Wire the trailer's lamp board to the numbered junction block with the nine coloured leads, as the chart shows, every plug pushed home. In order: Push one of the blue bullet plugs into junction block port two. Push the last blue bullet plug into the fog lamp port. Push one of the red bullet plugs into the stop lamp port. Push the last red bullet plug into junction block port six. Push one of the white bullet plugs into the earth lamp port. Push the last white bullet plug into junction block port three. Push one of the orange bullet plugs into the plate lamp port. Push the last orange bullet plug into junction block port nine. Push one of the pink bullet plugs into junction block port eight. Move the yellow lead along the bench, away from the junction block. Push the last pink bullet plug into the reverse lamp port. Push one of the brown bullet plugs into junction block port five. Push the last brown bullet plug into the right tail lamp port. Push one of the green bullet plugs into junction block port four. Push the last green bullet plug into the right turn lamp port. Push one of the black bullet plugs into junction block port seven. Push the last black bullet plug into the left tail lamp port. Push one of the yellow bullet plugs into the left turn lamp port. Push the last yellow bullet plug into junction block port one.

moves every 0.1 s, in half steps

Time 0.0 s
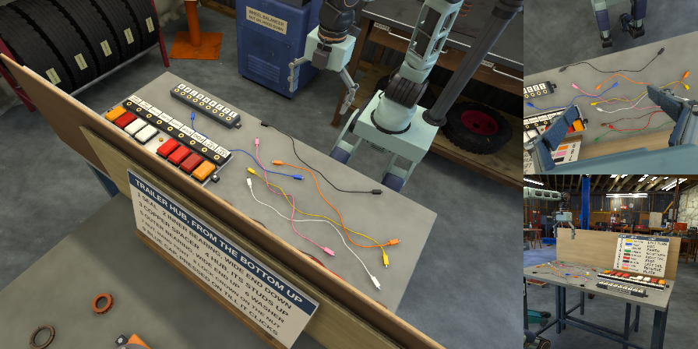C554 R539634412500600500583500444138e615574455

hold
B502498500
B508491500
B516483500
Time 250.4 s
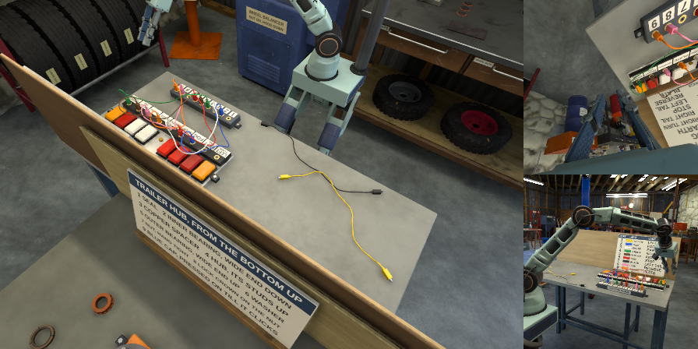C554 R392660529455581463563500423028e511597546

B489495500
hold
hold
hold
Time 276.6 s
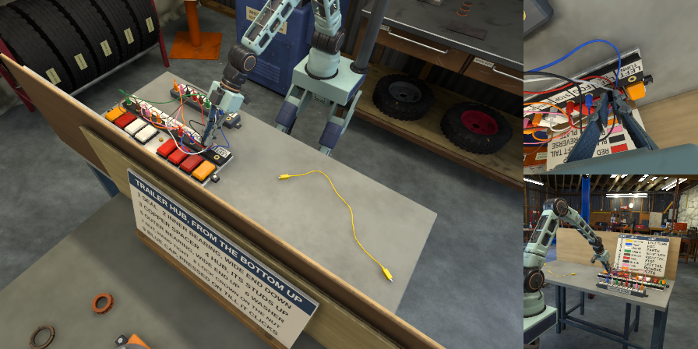C554 R458688426457580458570500428011e543588507

hold
R501500498
R499502497499502502500
hold
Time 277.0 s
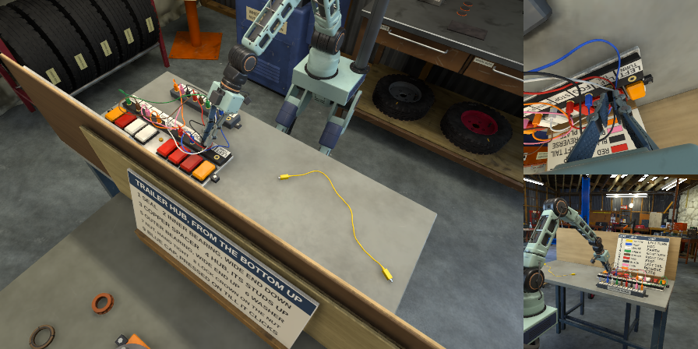C554 R458689425457580458569500428011e543588507

R500506500
R499508502
R500512500
R500512500
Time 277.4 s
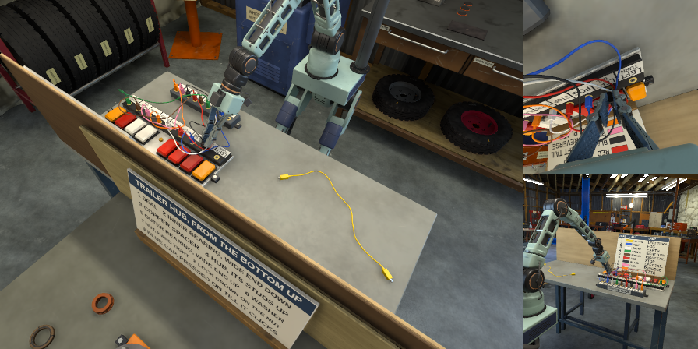C554 R458690425456579458569500428011e543588506

R502514501501500498500
R502518501502500497500
R503522502505500496500
R503526502506500494500
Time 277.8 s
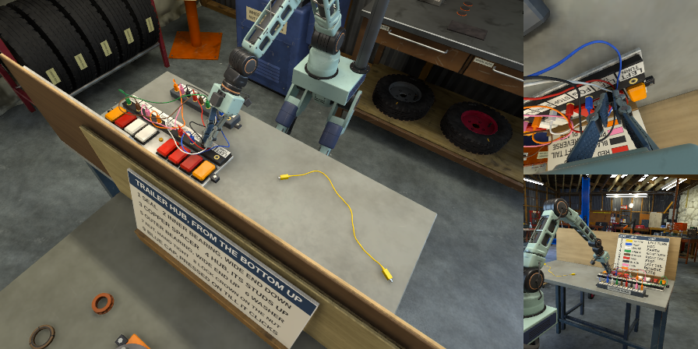C554 R458690425456580458569500428011e542588506

R505530503
R505534503506500494500
R507538504507500493500
R507542504508500491500
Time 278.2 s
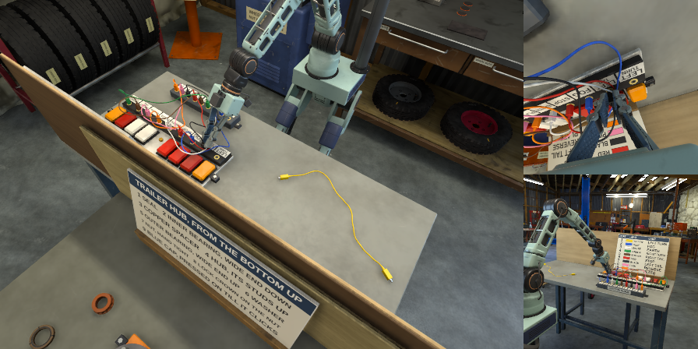C554 R458691425456579458569500428011e542589505

R507548507
R507552507509498490500
R509554508512498489500
R509554508512500489500
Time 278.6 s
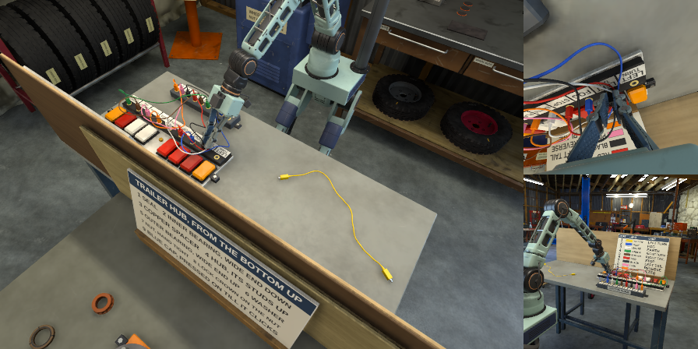C554 R458692425457580458569500428011e541589505

R510558509
R497506498500500500500
hold
hold
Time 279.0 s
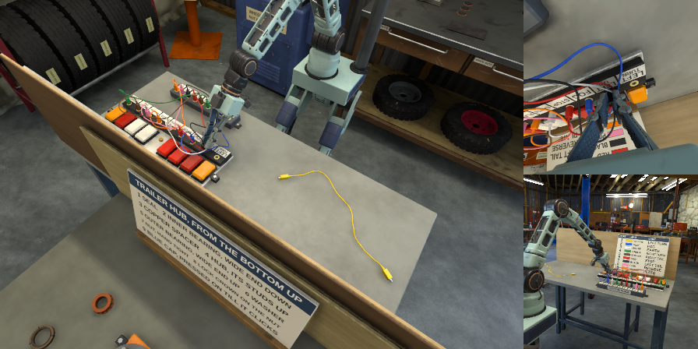C554 R458692425456579458569500428011e542589506

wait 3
R497504498
R497502498
R495498497
hold
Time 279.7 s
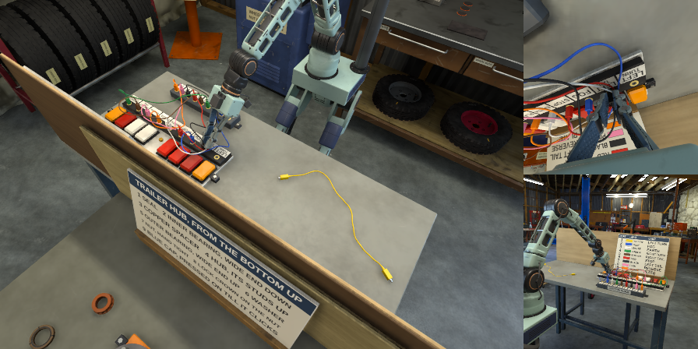C554 R458692425457580458569500428011e542589506

hold
R500500500500500500500
hold
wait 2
R500500500500500500516
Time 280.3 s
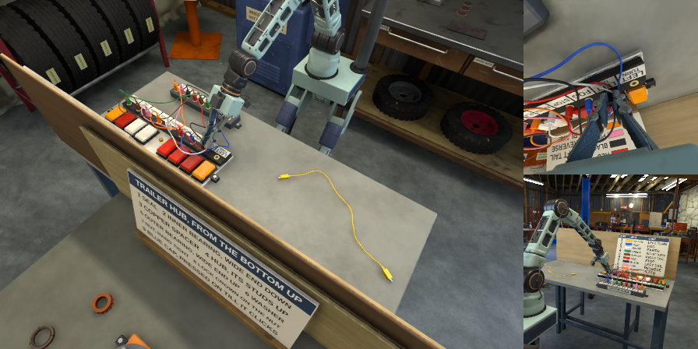C554 R458692425457580458569500428011e542589506

hold
hold
hold
hold
hold
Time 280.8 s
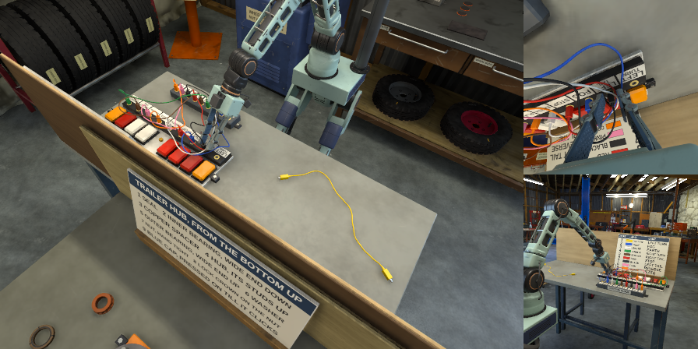C554 R458692425457580458569500428028e542589506

R507480507
R514458515
R523436523
R528424526
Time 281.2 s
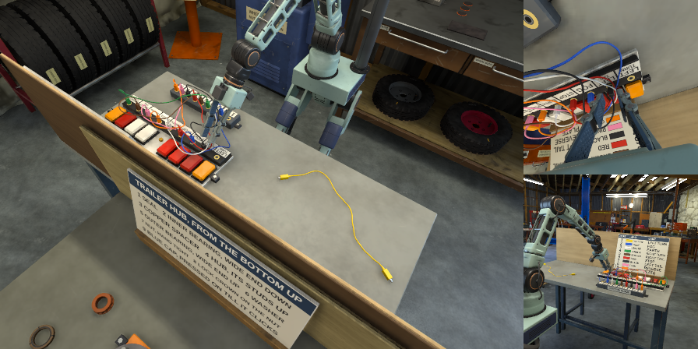C554 R461683428457580458569500428028e547585511

R530414523
R525412517
R519422511
R516436508
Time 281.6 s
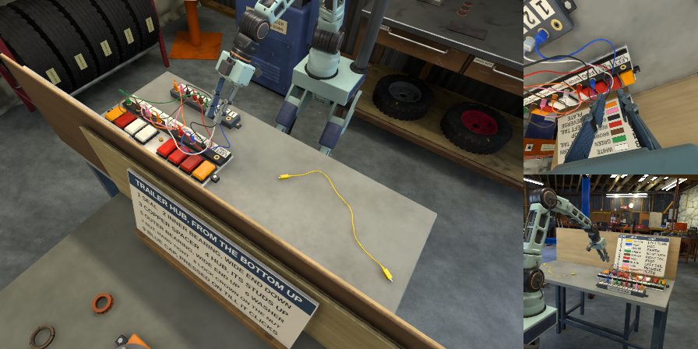C554 R467664432457580458570500428028e555580521

R508466503
hold
hold
R500500500
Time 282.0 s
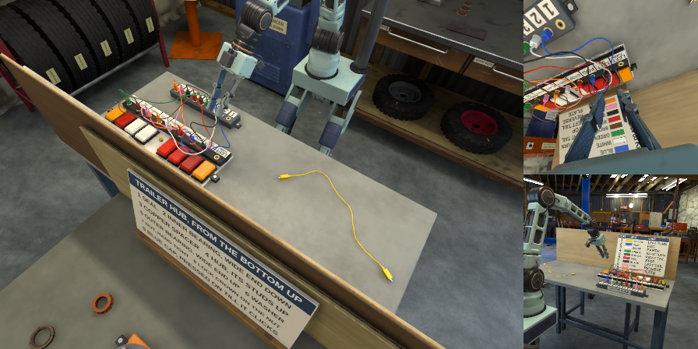C554 R468660433457580458569500428028e556579522

hold
B500503500
B500507500
B500513500
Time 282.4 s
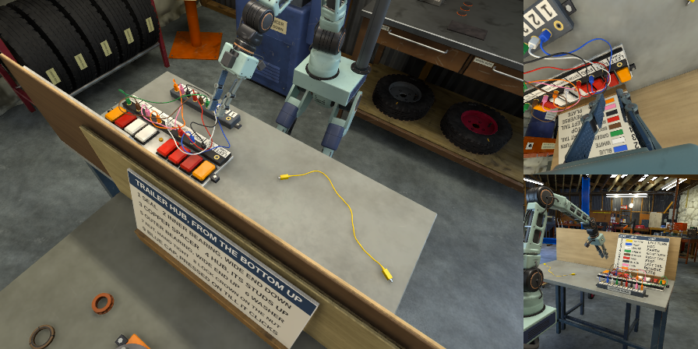C554 R470660432457580458570500428028e557579522

B501518500
B501522500
B501526500
B501529500
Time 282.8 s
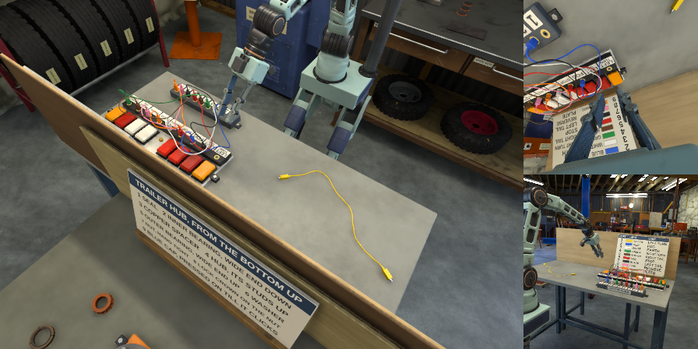C554 R478660426457580458570500428028e565579516

B501532500
B501534500
B500536500
B500536500
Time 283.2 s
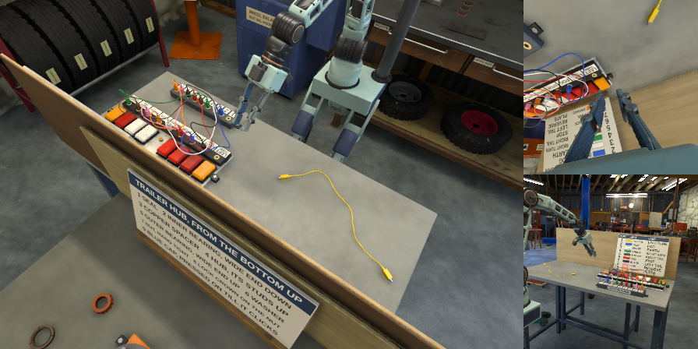C554 R490660417457580458570500428028e577579507

B501536500
B501535500
B501533500
B501530500
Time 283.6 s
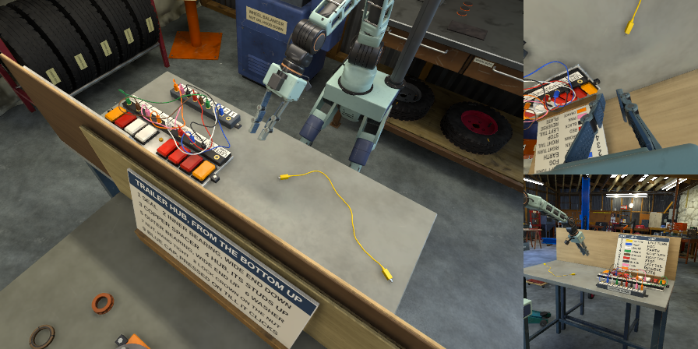C554 R503660408457580458569500428028e590579498

B501527500
B501524500
B501519500
B500514500
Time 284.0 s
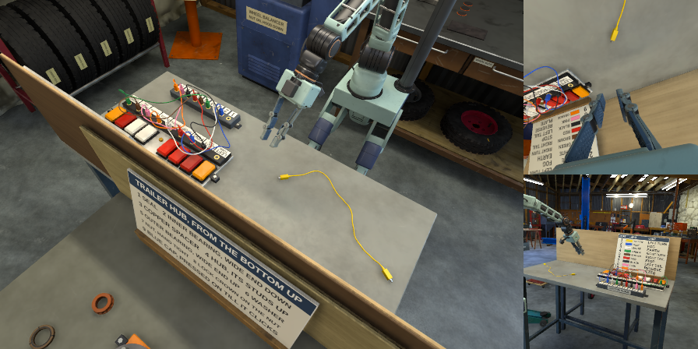C554 R510660402457580458569500428028e598579492

B500510500
hold
hold
hold
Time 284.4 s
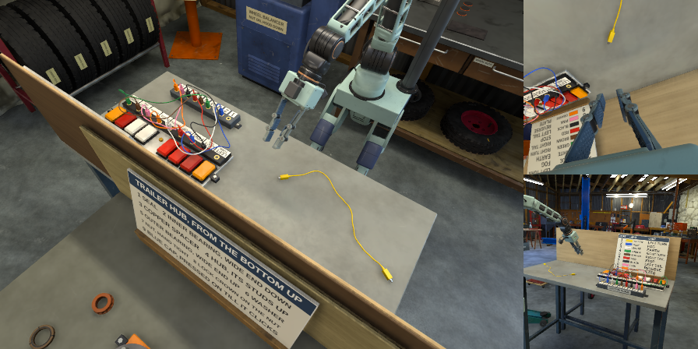C554 R512660401457580458569500428028e600579490

hold
hold
hold
R503500499502492497500
R506500502506484494500
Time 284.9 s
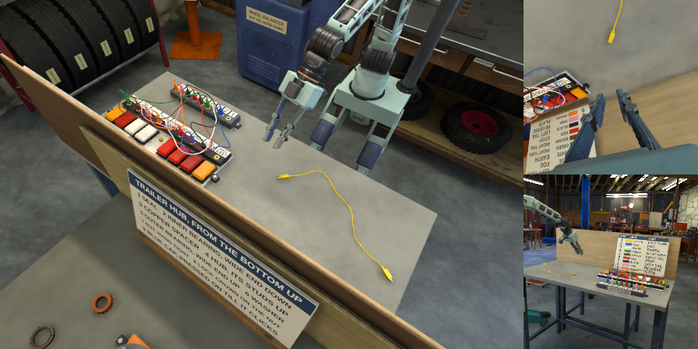C554 R512660401458581458571500430028e600579491

R508500503510478492500
R511502502512474489500
R511506502515470488500
R511508502514468490500
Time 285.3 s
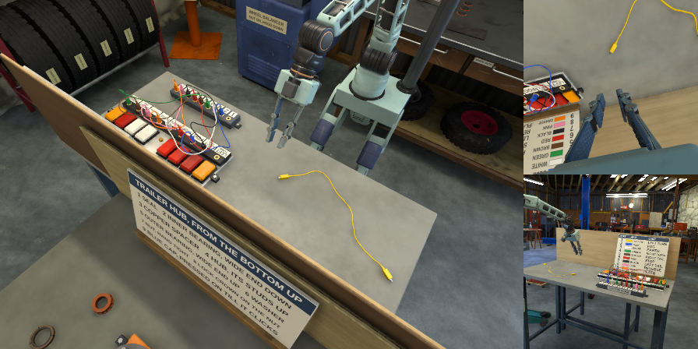C554 R514660401472587459583500445028e596580489

R509510501516468491500
R507512500517468492500
R507514500517468492500
R507514500517468492500
